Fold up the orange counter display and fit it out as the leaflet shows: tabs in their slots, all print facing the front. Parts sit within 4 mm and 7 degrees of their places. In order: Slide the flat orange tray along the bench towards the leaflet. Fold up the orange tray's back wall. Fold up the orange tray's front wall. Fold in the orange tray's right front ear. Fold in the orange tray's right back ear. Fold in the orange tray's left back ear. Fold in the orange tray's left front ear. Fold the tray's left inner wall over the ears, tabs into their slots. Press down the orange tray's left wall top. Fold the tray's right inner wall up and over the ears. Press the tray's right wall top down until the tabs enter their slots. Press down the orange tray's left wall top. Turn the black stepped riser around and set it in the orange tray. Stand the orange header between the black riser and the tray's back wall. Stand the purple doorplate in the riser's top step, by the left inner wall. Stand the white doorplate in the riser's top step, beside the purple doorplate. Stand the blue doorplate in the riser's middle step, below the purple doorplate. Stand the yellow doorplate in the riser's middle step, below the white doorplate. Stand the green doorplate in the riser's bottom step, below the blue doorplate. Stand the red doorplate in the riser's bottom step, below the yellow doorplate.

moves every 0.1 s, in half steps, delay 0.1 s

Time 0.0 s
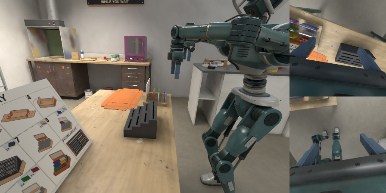C521 R574533526500600500502500600110e610490592 L538546446500600501500501400110e579494383

hold
B502502500
B507505499
B513511499
B520517498
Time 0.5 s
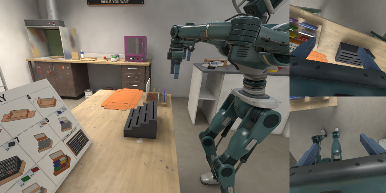C521 R572533524499600500502500600110e607490590 L536545444499600500500500400110e576494381

B527522498
B533526497
B537530496
B541534496
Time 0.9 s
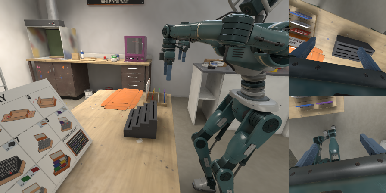C521 R559533515500600500503500600110e595491581 L522546435500600500499500400110e562494371

B544536496
B545537496
B545537495
B545536495
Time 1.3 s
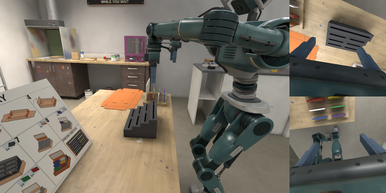C521 R538533499500600500504500600110e578490566 L500546420500600501497501400110e542494357

B544535496
B541533497
B537530497
B532526497
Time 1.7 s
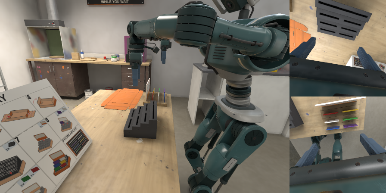C521 R521533487500600500505500600110e561490553 L483546408500600501496501400110e523494345

B527522497
B521517498
B514512498
B507506499
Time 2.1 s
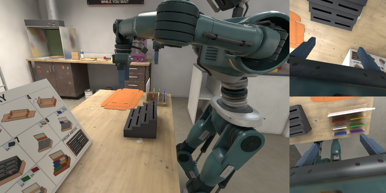C521 R513534481500600500506500600110e552490546 L474546403500600501496501400110e513494338

hold
hold
hold
hold
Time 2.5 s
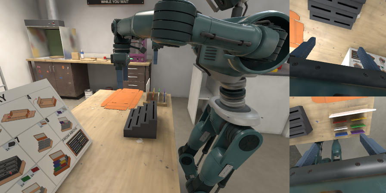C521 R513533481500600500506500600110e552490546 L474546403500600501496501400110e512494338

R496502500500500500460 L501502503500498500460
R480518510500502504460 L510506516500484500500
R458536522501502507460 L522514533500466500500
R430560535501504512464 L532522553499444502500
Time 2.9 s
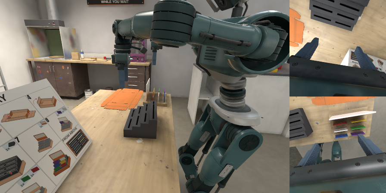C521 R509537483497600500507500600092e552492546 L476547406500600501507501400087e511494340

R410576543501504516500 L540528568499426502500
R401584548502506519500 L548532576499420502500
R400584551501506521500 L549532577499418502500
R398584551501506521500e487528494 L548532574499416502500
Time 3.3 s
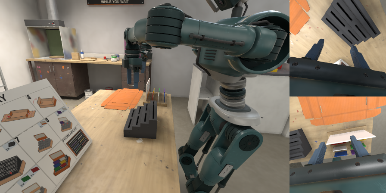C521 R489554493485599502511500599065e551500546 L486553421498600499559500419070e508495350

R398584551501506521500e479522488 L548532574499416502500
R399584549504506520500e475528483 L548532576499418502500e497506539
R401584548504506520500e472534480 L547534574497420501500e496510572
R413590542502504519500 L541542567498428499500e498516572
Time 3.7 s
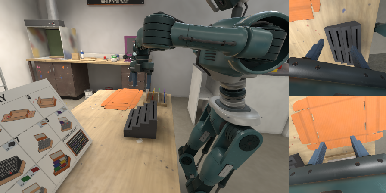C521 R469572503473596505515499599065e545506543 L496560437499600497594500466070e507497365

R427594536502504514500 L534552554498442499500
R458586522500502509500 L521556530500466500500
R483566507 L508550511502486501500
R496536500 L500530500
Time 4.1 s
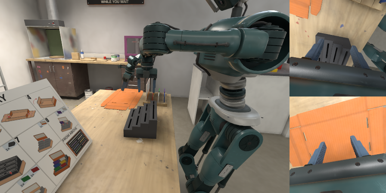C521 R459590508467594505516500599065e541513539 L500571444500600496600500493070e507503373

hold
hold
hold
R501512498 L500526500
R499528497 L499556497
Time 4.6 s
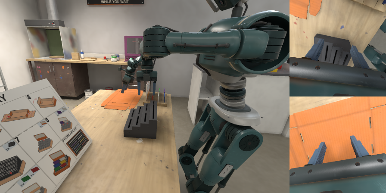C521 R459591508466594505516500599065e541514539 L500573444500600497600500493070e507504373

R499544497500502500500 L497582496500498500500
R499550497 L496588494
R501544498 L498576490
R500532500 L500554487
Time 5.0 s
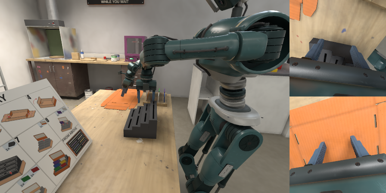C521 R459600507466594505517500599065e539518536 L500590443500600497600500494070e508514374

R500520500 L499528479
R501520498501500498500 L496510471
R499520488501498498500 L492502456
R496520471499494497500 L489500439
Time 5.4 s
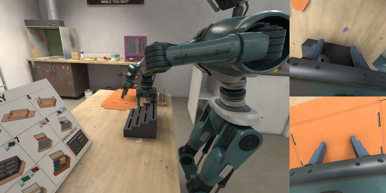C521 R459601507466594506517500599064e539519536 L500595438499600497600500494070e507515369

R493520446499488497500 L487500421
R492520425499484497500 L485500406499502497500
R494520406501482498500 L485502397
R495520391501480498500 L485502397
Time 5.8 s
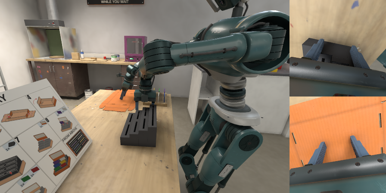C521 R457601497465594503509500600064e534520531 L497595421500600497600500494070e508513351

R498520384501478498500 L487502398
R501520383499478497500 L486500400500502500500
R506522383501480498500 L487500398
R511522381501482498500 L484502399e536480422
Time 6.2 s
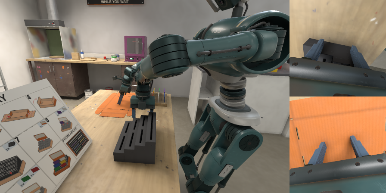C521 R456601474465594498495500600065e527522520 L495595399499600497600500493070e514510332

R515522381500482496500 L484502399
R496502505500500500500 L505500536
L509500578
hold
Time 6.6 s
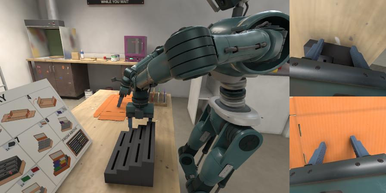C521 R455601469465594497493500600064e526522520 L495595395500600497600500492070e514510332

hold
hold
R500500500500500500536 L500500482
L501500461
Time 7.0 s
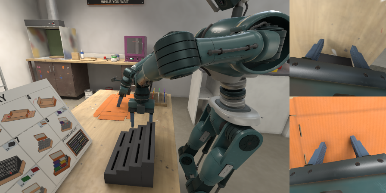C521 R455601469465594497493500600064e526522520 L494595395500600497600500492070e515509331

R499506502 L501500447
R501512498 L501500447
R503512490500498500500 L497500452
R504514482501496498500 L494502453
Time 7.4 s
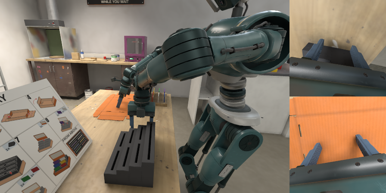C521 R455601469464593498493500600099e526522520 L495595384500600497600500493070e520508322

R508514461499492497500 L489502439
R510514447499488497500 L486502422
R512514435501484498500 L484502408
R511514432501484498500 L483502401500502500500
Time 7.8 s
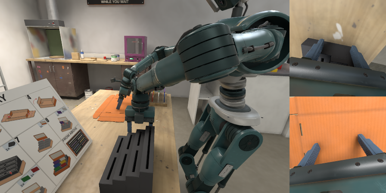C521 R456601462464593496487500599100e524522516 L493595370499600497600500492070e528507312

R513514431501484498500 L483502396
R516514430501484498500 L483502396
R516514430501484498500 L483502396
R516514430501486498500 L483502401500502500500e544492468
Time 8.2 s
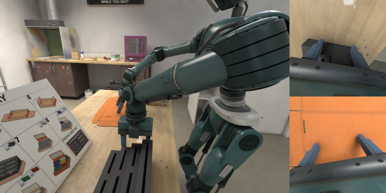C521 R458601448465593492476500597101e521523508 L490595348499600497600500491070e539507302

R518516435501486498500 L485502411e536492475
R517516442501488498500 L486502422e526494484
R516516452501492498500 L490500442
R516516463501494498500 L491500458
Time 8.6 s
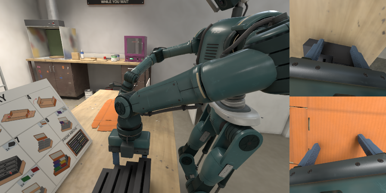C521 R461601437466593489469500595100e519524502 L487595330499600497600501491070e545505298

R510516478 L495502478
hold
hold
hold
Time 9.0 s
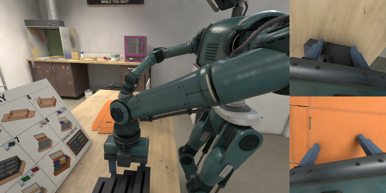C521 R462601433466593488467500595100e519524501 L487595326499600497600501491070e546506298

hold
hold
L496502500
hold
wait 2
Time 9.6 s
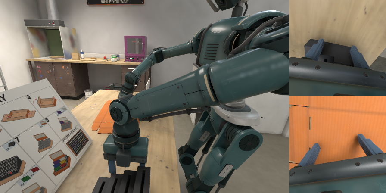C521 R462601433466593488467500595100e519524501 L486595326499600497600501491070e546506298

R508514484501496498500
R510516469 L499500502
R514516453501496498500 L499490511
R519516447501494498500 L499478524500500500460
R527516440501492498500 L492470545500500500460
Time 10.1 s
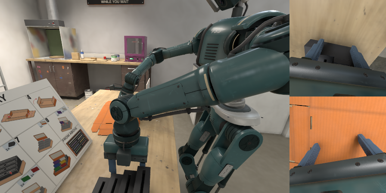C521 R464601426466593487465500594100e517525496 L487593329499600497600501491067e545505298

R532516438501492498500 L484472561501498498460
R538516436501494498500 L475480575503494499460
R543518439501494498500 L470488576503492499460
R548518443501494498500 L467492577500492500460
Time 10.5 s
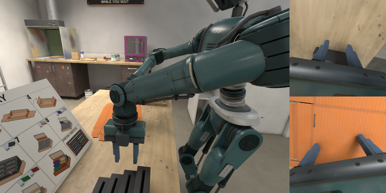C521 R469601415467593486461500592101e516526488 L483588341499600498600500493036e537504303

R553518446501494498500 L465494576500494500500
R555518446501494498500 L464494578503494499500e444494551
R556518449 L464494578503494499500
R558518453 L464492578502492501500
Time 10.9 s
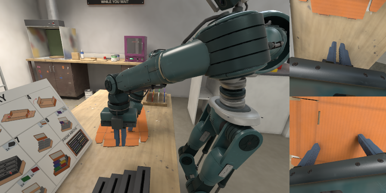C521 R478601405467593485458500591100e516527483 L476586358500600498600500498000e526504314

R559518455 L465492576502492501500
R558518459502500496500 L465492576502492501500
R553520464502502496500 L465494576500494500500
R547520472 L464494578500494500500
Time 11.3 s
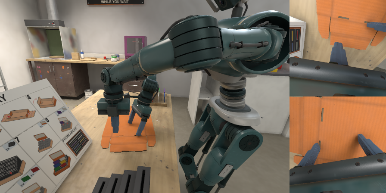C521 R488600397467593485459500591100e517528477 L469585375500600499600500504000e517505327

R539518479 L464494578502494501500
R527510486 L468500571502494501500
R515500496502502496464 L471508564502494501500
R499488520502520496500 L479528548
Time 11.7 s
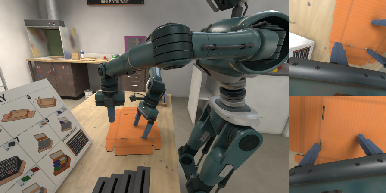C521 R494600393467593485459500591101e517529474 L462584390500600500600500508000e511507341

R488478543501538498500 L487546531502498501500
R483480554501544498500 L493548514
R485490548501540498500 L497540505
R490498531503526499500 L498524499
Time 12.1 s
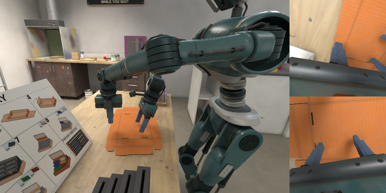C521 R491597403466594495487500599064e516527479 L459593396500600501600500510000e509513347

hold
hold
hold
hold
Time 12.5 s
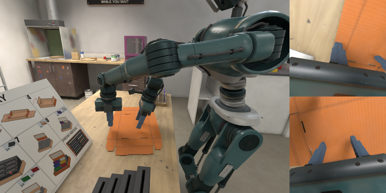C521 R491597404466594498491499600064e516527479 L459594396500600501600500510000e509513347

hold
hold
L503500499
hold
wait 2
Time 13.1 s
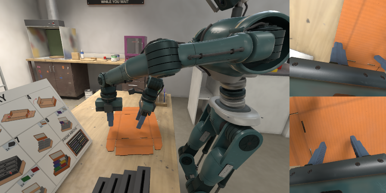C521 R491597404466594498491499600064e516527479 L459594396500600501600500510000e509513347

R488502512 L498500504
R474506525500502500500 L499498506
R462510537499506502500 L498498508
R459514538497506501500 L498500508
R473522525 L498500508
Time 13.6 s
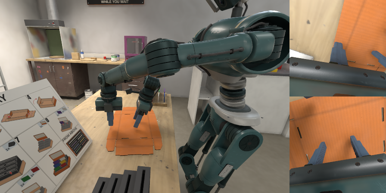C521 R485599410465594498493499600064e516527484 L459594397500600501600500510000e509513348

R490528511 L498500508500502500500
R502520501 L498498508
R507518499503500499500 L497500507
R516518494e505516494 L497502507
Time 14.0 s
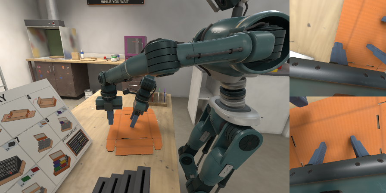C521 R483601412465594498494500600064e517528485 L459594399500600501600500509000e509513350

R529518490 L497500507
R538518485 L498500508500502500500
R540518486 L497498507
R535518488 L497500505
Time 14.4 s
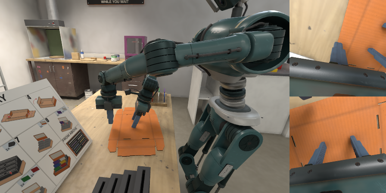C521 R486601410464593498495500600064e517530484 L458594401500600500600500508000e508513351

R529518492 L497500505
R520518494
R515518496 L499500502
hold
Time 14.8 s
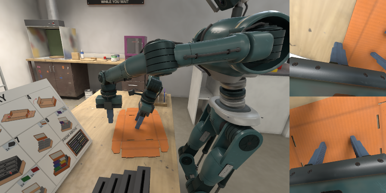C521 R489601409464593498495500600064e517530483 L458593402500600500600500508000e508513352

hold
R510524498 L500518500
R510528498 L502536501
R510530498 L502546501500502500500
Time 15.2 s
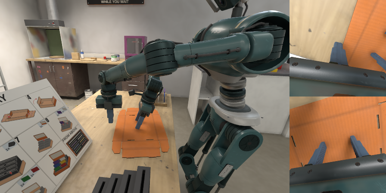C521 R490601409464593498494500600064e517530483 L458596402500600500600500508000e509515353

L500540500
R509530500 L509524500
R507530499 L520508501
R504530497 L524504501
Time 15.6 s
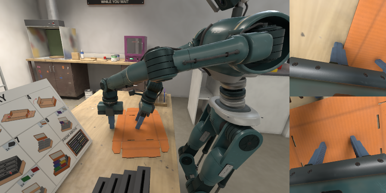C521 R490601409464593498494500600064e517530483 L460602402499600500600501507000e509518353

R501530498 L522502500
R497530501502500496500 L523490502500500496500e498482490
L522478504
L524476505500500491500
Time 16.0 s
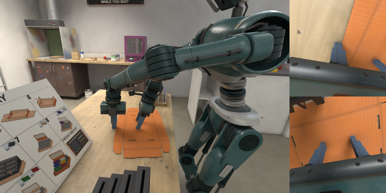C521 R490601408466594498494500600064e517530483 L462600402497600500600503508000e509515350

L527478504501502489500
L533482505502502481500
L538486505502500472500
L542496505501500465500
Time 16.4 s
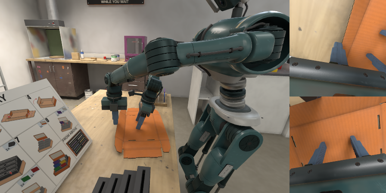C521 R490601408466594498494500600064e517530483 L465594402503600501600497508000e509512349

R496530503 L544504506501502461500
L548514506503502461500
L545520504504500464500
R498530504 L539520503501500470500
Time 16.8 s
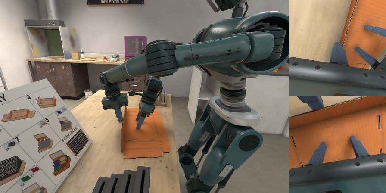C521 R490601408466594498494500600064e517530483 L473594403528596503596472507000e509516353

L534524503501502476500
L528526502501502480500
L519520502502500487500
L500500500502500496500
